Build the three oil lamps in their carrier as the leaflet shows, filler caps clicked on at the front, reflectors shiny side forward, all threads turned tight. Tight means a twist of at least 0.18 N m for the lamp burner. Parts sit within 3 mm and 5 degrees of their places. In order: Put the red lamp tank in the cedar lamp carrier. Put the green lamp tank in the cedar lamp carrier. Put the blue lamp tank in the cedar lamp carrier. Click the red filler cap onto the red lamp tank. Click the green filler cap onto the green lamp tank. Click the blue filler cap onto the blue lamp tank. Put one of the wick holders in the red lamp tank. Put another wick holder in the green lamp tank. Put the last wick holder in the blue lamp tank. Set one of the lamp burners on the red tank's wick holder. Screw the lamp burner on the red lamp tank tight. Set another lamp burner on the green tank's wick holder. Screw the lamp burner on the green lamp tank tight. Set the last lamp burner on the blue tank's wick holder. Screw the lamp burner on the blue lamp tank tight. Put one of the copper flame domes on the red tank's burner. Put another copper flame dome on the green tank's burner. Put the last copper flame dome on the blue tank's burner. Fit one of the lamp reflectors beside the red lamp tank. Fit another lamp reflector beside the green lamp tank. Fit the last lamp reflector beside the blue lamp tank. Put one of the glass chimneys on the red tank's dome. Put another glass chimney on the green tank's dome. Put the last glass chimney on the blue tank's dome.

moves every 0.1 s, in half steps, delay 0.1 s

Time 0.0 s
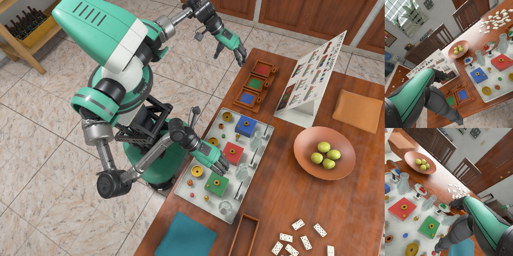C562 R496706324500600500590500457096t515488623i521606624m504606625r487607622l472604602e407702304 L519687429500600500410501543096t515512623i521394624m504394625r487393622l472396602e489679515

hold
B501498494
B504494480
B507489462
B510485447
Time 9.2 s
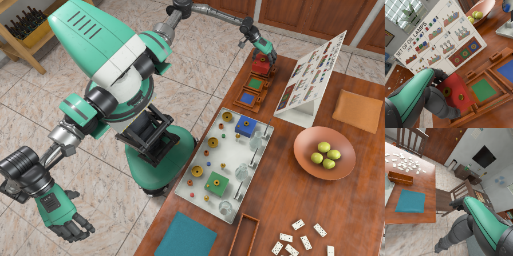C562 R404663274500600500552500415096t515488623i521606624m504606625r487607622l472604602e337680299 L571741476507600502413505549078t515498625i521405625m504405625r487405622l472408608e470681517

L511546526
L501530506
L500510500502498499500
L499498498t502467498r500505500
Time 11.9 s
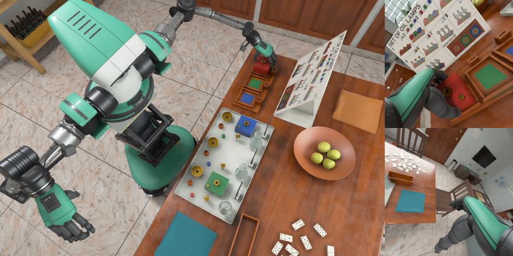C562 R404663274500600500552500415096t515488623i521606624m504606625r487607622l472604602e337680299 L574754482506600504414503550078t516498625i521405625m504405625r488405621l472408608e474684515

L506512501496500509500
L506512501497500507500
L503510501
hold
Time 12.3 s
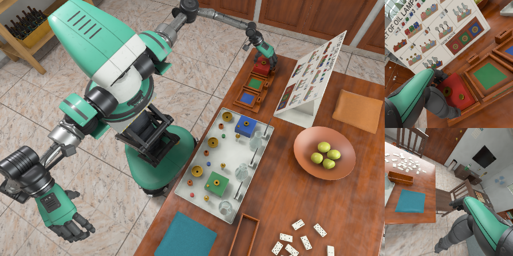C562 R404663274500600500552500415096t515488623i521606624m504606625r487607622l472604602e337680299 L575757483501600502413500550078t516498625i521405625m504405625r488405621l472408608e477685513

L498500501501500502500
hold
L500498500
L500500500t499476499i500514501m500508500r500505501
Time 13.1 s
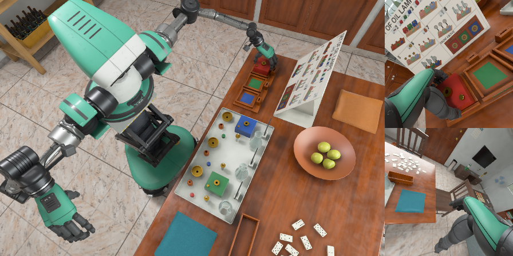C562 R404663274500600500552500415096t515488623i521606624m504606625r487607622l472604602e337680299 L575758483500600502414499550083t516501624i521404625m504404625r488404621l472408608e478685513

L498474497t500501500i500498500m500497500r500497500l500497499
L494458490t500506500i500495500m500495500r500494500l500494498
L479450466t500507500i500495500m500495500l500492496
L463452438
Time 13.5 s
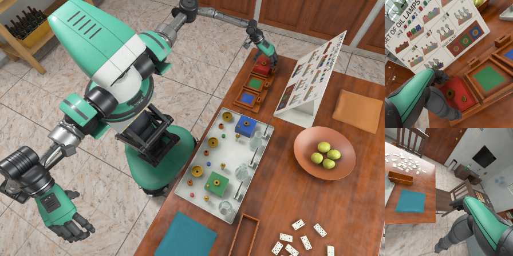C562 R404663274500600500552500415096t515488623i521606624m504606625r487607622l472604602e337680299 L573750480500600502414499550093t516507624i521398625m504399625r488398621l472402606e475683514

L451466415t500502500
L445482405
L443494401498500501500l499498499e489496505
L443496401e497502502
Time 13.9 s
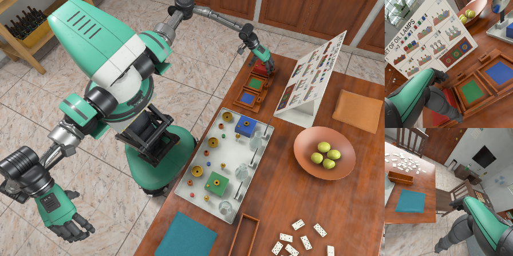C562 R404663274500600500552500415096t515488623i521606624m504606625r487607622l472604602e337680299 L562746462500600502413499550096t516508624i521397625m504398625r488397621l473400605e471681516

L443498401
L442498400
L440500401498500501500
L442498400
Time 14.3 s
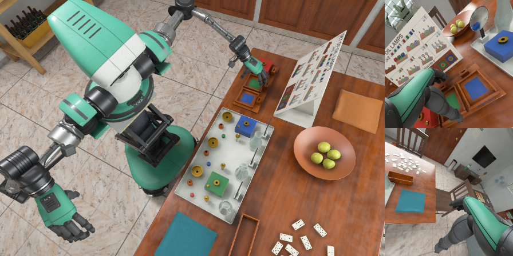C562 R404663274500600500552500415096t515488623i521606624m504606625r487607622l472604602e336679299 L550745442500600502413499550096t516509624i521397625m504398625r488397621l472400605e473681515

L443498401
L443498401
L440498401
L442498400
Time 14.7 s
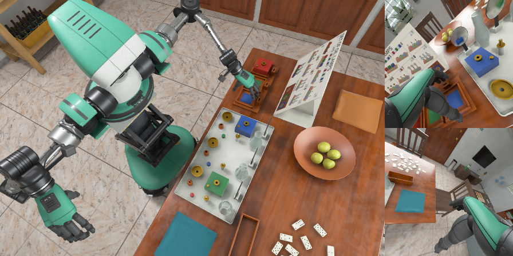C562 R404663274500600500552500415096t515488623i521606624m504606625r487607622l472604602e336679299 L538745422500600501413499550096t516509624i521397625m504398625r488397621l472400605e482683510

L442500400
L443498401
L441498402
L440498401
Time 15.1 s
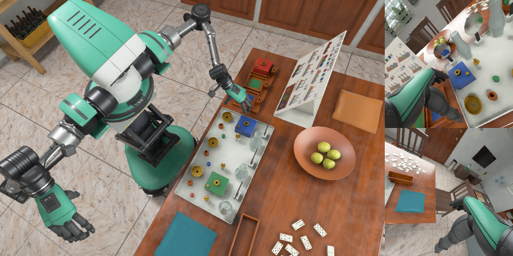C562 R404663274500600500552500415096t515488623i521606624m504606625r487607622l472604602e336679299 L525745402500600501413499550096t516509624i521397625m504398625r488397621l472400605e495689498

L444498398e568528408
L446498399497498499500e561524398
L450498397e554522391
L451498396500500500500
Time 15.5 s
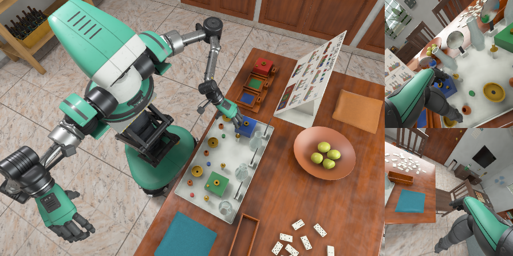C562 R404663274500600500552500415096t515488623i521606624m504606625r487607622l472604602e337680299 L514745381500600500413500549096t516509624i521397625m504398625r488397621l472400605e507695478

L458498394
L461498392
L466498389e513512378
L472498388497500499500e503506380
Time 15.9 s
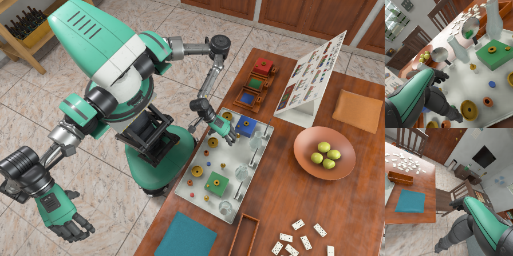C562 R404663274500600500552500415096t515488623i521606624m504606625r487607622l472604602e337680299 L506744362500600501413499549096t516509624i521397625m504398625r488397621l472400605e511698458

L478498389e494504386
L482498389e485504389
L488498387e477502392
L494500388e469498397
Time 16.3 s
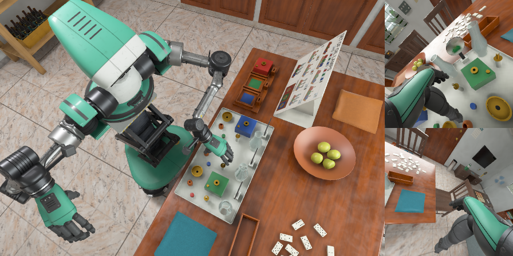C562 R404663274500600500552500415096t515488623i521606624m504606625r487607622l472604602e337680299 L501744339499600501413499549096t516509624i521397625m504398625r488397621l472400605e510700434

L497510393
L497518405
L498532437
L501536471
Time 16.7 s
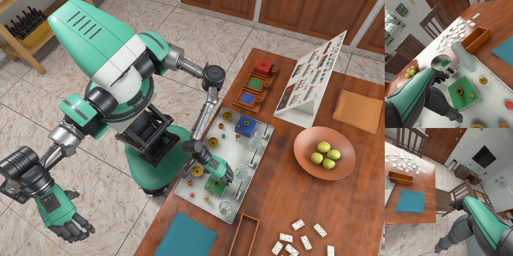C562 R404663274500600500552500415096t515488623i521606624m504606625r487607622l472604602e337680299 L500748317499600501413499549096t516509624i521397625m504398625r488397621l472400605e501700412

L503524493
L503508501
hold
hold
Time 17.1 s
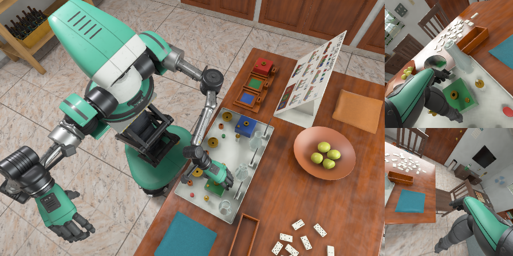C562 R404663274500600500552500415096t515488623i521606624m504606625r487607622l472604602e337680299 L500751316500600500413500549096t516509624i521397625m504398625r488397621l472400605e500702411

hold
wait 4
L499500503
hold
hold
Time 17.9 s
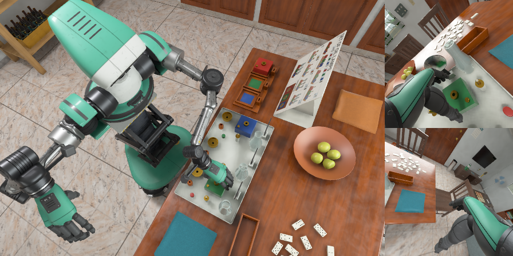C562 R404663274500600500552500415096t515488623i521606624m504606625r487607622l472604602e337680299 L500751316500600500413500549096t516509624i521397625m504398625r488397621l472400605e500702412

hold
L501518502500498500500
L499536503
L499548503
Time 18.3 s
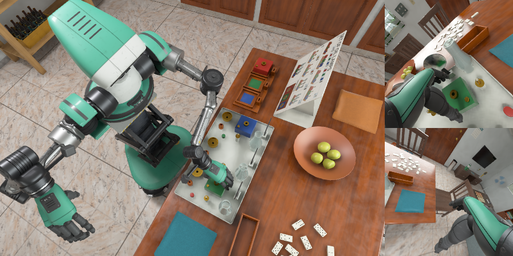C562 R404663274500600500552500415096t515488623i521606624m504606625r487607622l472604602e337680299 L500753316500600500413500548096t516509624i521397625m504398625r488397621l472400605e500703412

L500542500e497512499
L500526500
L500508500
hold
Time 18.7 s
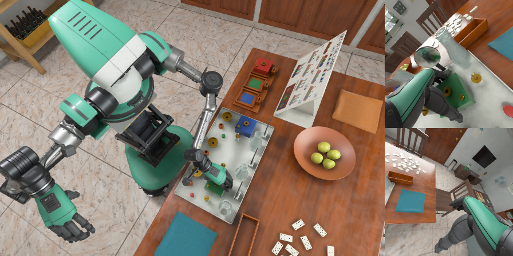C562 R404663274500600500552500415096t515488623i521606624m504606625r487607622l472604602e337680299 L500760316500600500412500548096t516509624i521397625m504398625r488397621l472400605e499706412

hold
Lt499494500i500505500m500505500r500505500l500505502
L500502500
Li500505500m500505500r500505500l500505502
Lt500496500i500504500m500505500r500505500l500506502
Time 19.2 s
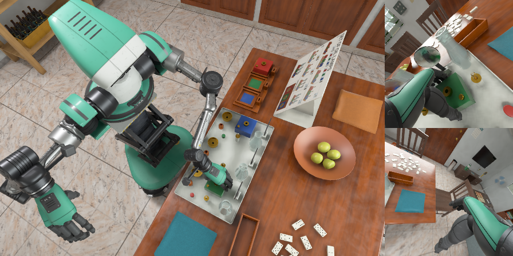C562 R404663274500600500552500415096t515488623i521606624m504606625r487607622l472604602e337680299 L500761316500600500412500548086t515503624i521403625m504402625r488402621l473407608e499706412

Lt500495500i500505500m500505500r500505500l500506501
Lt500499500m500505500r500505500l499505501
L498500501i500499500m500505500r500505500l499503500
Lt499491501i500502500m500501500l499497499
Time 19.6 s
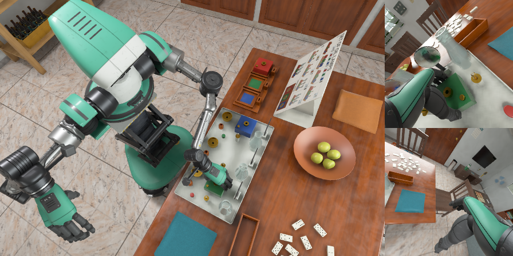C562 R404663274500600500552500415096t515488623i521606624m504606625r487607622l472604602e337680299 L500761316500600500413500548082t516504624i521407625m504407625r488407621l473413610e499706412

Lt500477501i500509501m500502500l500495499
Lt500465499i499516501m500505500r500504500
Lt501463498i499517501m500508500l501500500
Li500518500m500509499r500506501l500502501
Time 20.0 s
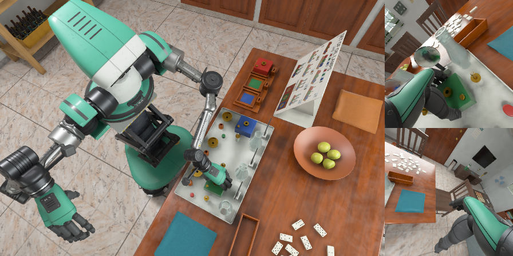C562 R404663274500600500552500415096t515488623i521606624m504606625r487607622l472604602e337680299 L500761317500600500413500549079t516500624i521407626m504407625r488408621l473409609e499706412

Lm500510499
L503498501t500465497i500519500l499501500
L500492500r500505500
L500472500
L500448500l500499500
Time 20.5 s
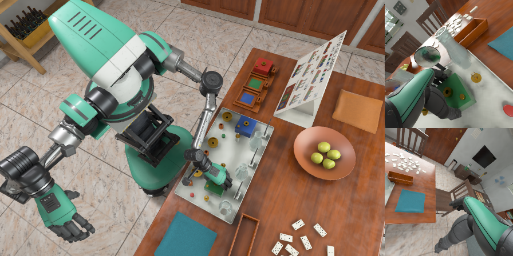C562 R404663274500600500552500415096t515488623i521606624m504606625r487607622l472604602e337680299 L500760317500600500412500548078t516500624i521407625m504407625r487408622l472411609e499705412

L503416505
L506396513e515454509
L515394535t499465497l500502501e525452529
L524410561501500497500e533460553
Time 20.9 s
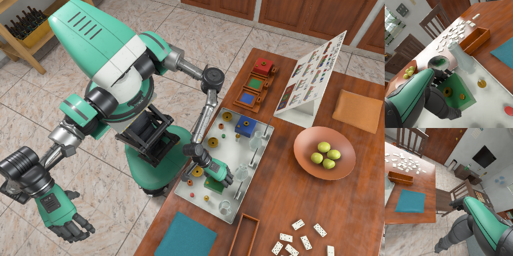C562 R404663274500600500552500415096t515488623i521606624m504606625r487607622l472604602e337680299 L501743318500600500412500548078t516500624i521407625m504407625r487408622l472410609e503697415

L535444586e537480578
L542472601e537492600
L545496609e530500609
L544506612502500499500e523502616
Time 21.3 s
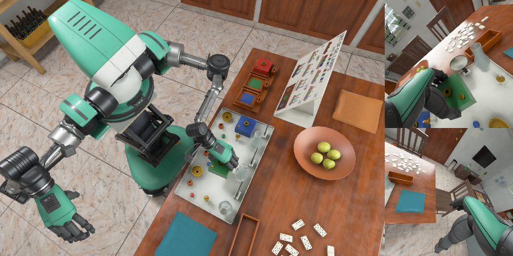C562 R404663274500600500552500415096t515488623i521606624m504606625r487607622l472604602e337680299 L507733333501600499412502548078t516500624i521407625m504407625r487408622l472411609e509695427

L544510612e513502615
L546510611502500499500e504500616
L546508611e493498617
L544508612502500499500e483496617
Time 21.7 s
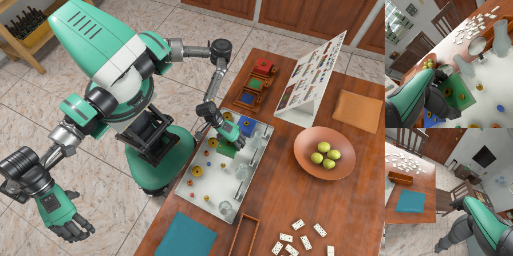C562 R404663274500600500552500415096t515488623i521606624m504606625r487607622l472604602e337680299 L518735358503600500412502548078t516500624i521407625m504407625r487408622l472411609e512695457

L544508612e474492613
L543510610502500499500e466490611
L545508609502500499500e457484609
L545508609502500499500e449480603
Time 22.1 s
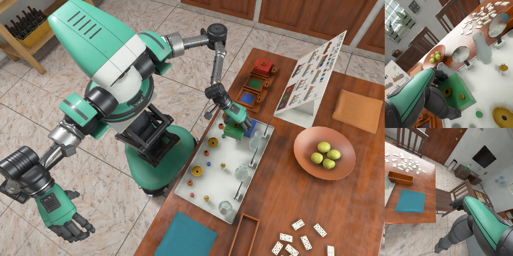C562 R404663274500600500552500415096t515488623i521606624m504606625r487607622l472604602e337680299 L528737381504600500413503548078t516500624i521407625m504407625r487408622l472411609e506693481

L546508611502500499500
L543506610502500499500t498465497r501506500
L543508610
L545508609501500497500
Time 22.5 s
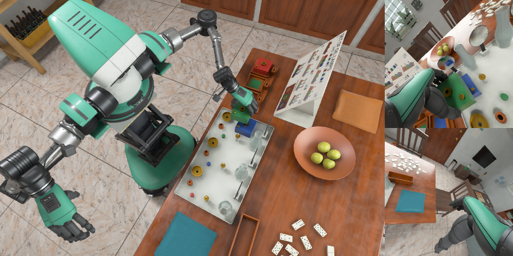C562 R404663274500600500552500415096t515488623i521606624m504606625r487607622l472604602e337680299 L537739403505600501413504549078t515500624i521407625m504407625r487408621l472411609e493688500

L546508611
L543508610
L543508610502498499500e438482544
L545508609e444488535
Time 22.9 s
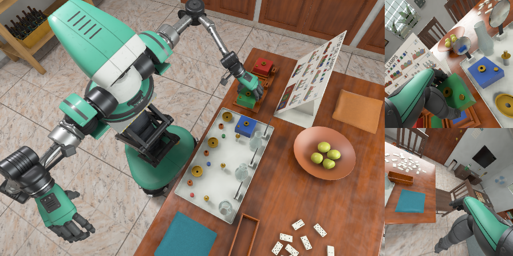C562 R404663274500600500552500415096t515488623i521606624m504606625r487607622l472604602e337680299 L546741422506600501413504549078t515500624i521407625m504407625r488407621l472411609e483684509

L545508609501500497500
L545512609501500497500
L541518604501500497500
L537526593
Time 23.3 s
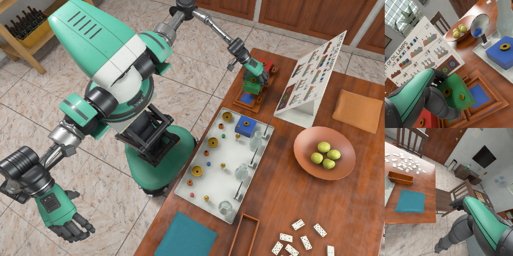C562 R404663274500600500552500415096t515488623i521606624m504606625r487607622l472604602e337680299 L555743444507600502413505549078t515500624i521407625m504407625r488407621l472411609e473681515

L523534563
L510536531
L503524508502500499500t500465497
L500508500
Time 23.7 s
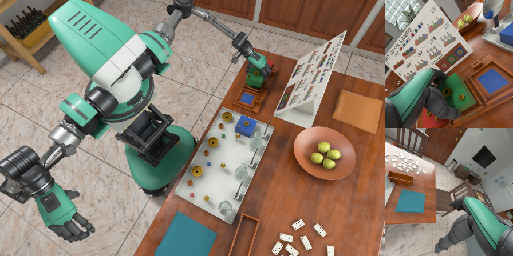C562 R404663274500600500552500415096t515488623i521606624m504606625r487607622l472604602e337680299 L561751458508600502413506549078t514500624i521407625m504407625r488407621l472411609e471679516

L499498498
hold
hold
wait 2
Lt501465497m501509500l499500500
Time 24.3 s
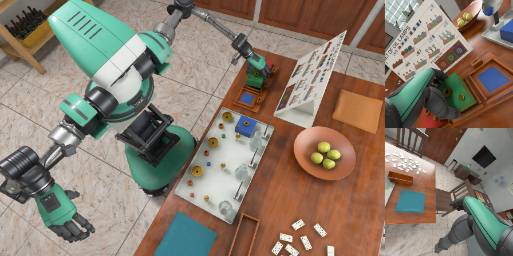C562 R404663274500600500552500415096t515488623i521606624m504606625r487607622l472604602e337680299 L561751458508600503413506549078t515500624i521407625m504407625r488407621l471411609e471679516

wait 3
L501502497500502500500
L501508497502504499500
L499510498502504499500
L498510501
L498506501
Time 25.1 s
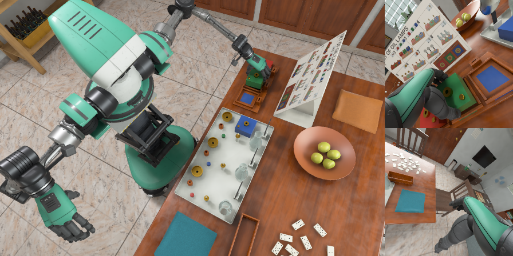C562 R404663274500600500552500415096t515488623i521606624m504606625r487607622l472604602e337680299 L561753458509600503414506551078t515500624i521407625m504407625r488407621l471411609e472680516

L496504500
L494502499l501500500
hold
L499504498498500504500
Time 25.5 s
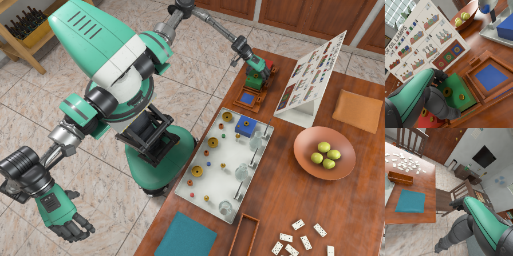C562 R404663274500600500552500415096t515488623i521606624m504606625r487607622l472604602e337680299 L561754458509600503414506551078t515500624i521407625m504407625r488407621l472410609e472680516

L502508499497500507500
L503512501498500508500t503466497m500510499
L504514502498500508500
L503516501498500508500
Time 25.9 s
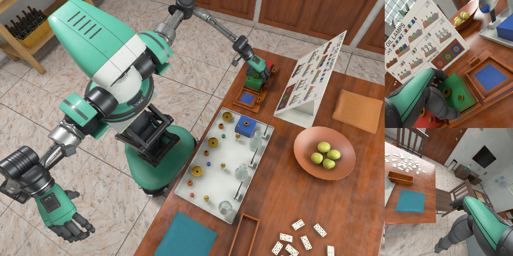C562 R404663274500600500552500415096t515488623i521606624m504606625r487607622l472604602e337680299 L561755458505600502414504551078t513500624i521407625m504406625r488407621l472410609e473680515

L502516499499500506500
L501512497t505466498i499518500
hold
hold
